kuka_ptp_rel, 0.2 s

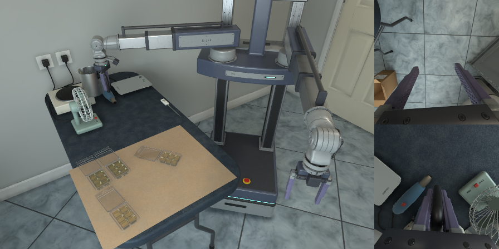R joints 71 108 108 0 -90 25, 255 -751 135, 0 0 -100, 100 -10 0, 16. L joints 0 157 186 0 -90 0, 793 169 136, 0 0 -100, 0 100 0, 80. Torso joints 625. Camera 1390 -64 835, -78 -17 -60, -21 98 -1

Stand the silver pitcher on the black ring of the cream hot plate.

R: PTP_REL {A1 2.12, A2 20.3, A3 20.3, A4 0.31, A5 -0.18, A6 -4.56}
R: GRIP(0.0)
